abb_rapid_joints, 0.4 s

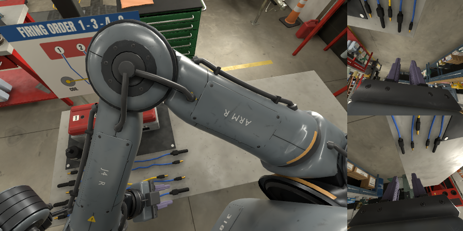R joints 114 -18 -118 110 -65 46 -26, 211 -18 208, -37 -50 -79, 80 -60 0, 35. L joints 117 28 -139 121 -78 -21 -128, 468 320 209, 37 49 -79, -80 60 0, 27. Torso joints 544. Base. Head -47 64. Camera 202 -46 776, 30 -32 -90, -74 -68 0
T_ROB_R: MoveAbsJ [114.3,-17.6,-118.5,109.7,-65.3,46.3,-26.1], vmax, fine, tool0;
T_ROB_R: g_MoveTo 35.2;
T_ROB_L: MoveAbsJ [117.1,28.0,-138.7,121.5,-77.6,-21.2,-127.6], vmax, fine, tool0;
T_ROB_L: g_MoveTo 26.9;
Set_torso [544.1];
Set_base [0.0,0.0,0.0];
Set_head [-47.4,63.9];

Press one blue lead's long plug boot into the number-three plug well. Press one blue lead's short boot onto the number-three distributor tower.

T_ROB_R: MoveAbsJ [114.4,-17.4,-118.3,109.7,-65.6,46.4,-26.2], vmax, fine, tool0;
T_ROB_L: MoveAbsJ [117.3,28.1,-138.7,121.6,-77.6,-21.1,-127.7], vmax, fine, tool0;
Set_torso [512.6];
Set_base [0.1,0.2,0.0];
